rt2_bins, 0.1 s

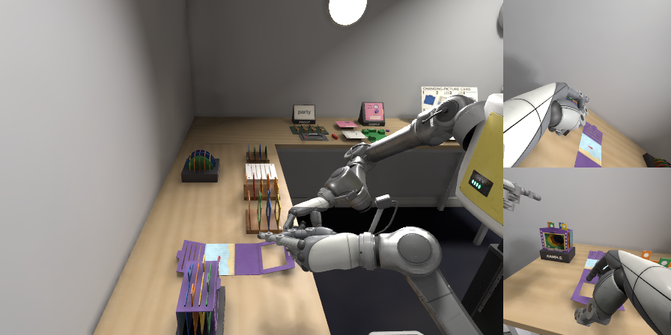R 540 -98 932, 20 53 -83, 98 -10 17, 39, tips 12 13 134, 16 88 136, 7 47 80, -11 43 71. L 606 50 1098, 46 -83 -33, -87 -49 3, 0, tips 27 -85 103, 31 -114 134, 6 -43 70, -10 -40 64. Base. Camera 712 522 1496, -4 -89 -46, -100 4 2

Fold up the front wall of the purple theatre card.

0 128 128 128 128 128 128 159 128 131 128 128 128 128 128 129 129 128 128 128 127 123 120 136 132 117 255 128 128 128 128 128 128 128 128 128 128 128 128 128 128 128
